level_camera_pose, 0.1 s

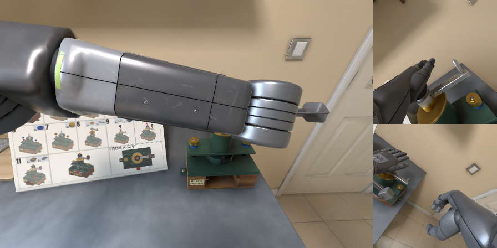R 319 61 186, 0 100 0, -1 0 100, 36, tips 15 21 124, 23 72 125, 6 72 126, -10 40 66, -21 39 60. L 102 201 335, -1 88 47, 3 47 -88, 29, tips 55 -104 74, 27 -143 97, 4 -153 102, -18 -145 98, -40 -123 85. Base. Head 0 17. Camera 364, 0 52 85, 100 0 0
R580515297500600500499500600036t500500500i500500500m500500500r500500500l500500500 L525550334499588547503547412029t500500500i500500500m500500500r500500500l500500500 B500500500 E500500

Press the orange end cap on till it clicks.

R580515297500600500499500600035r500500499l501500500 L526553333499588547503547412030t500500501i500501501m500501500l500501500 E500501
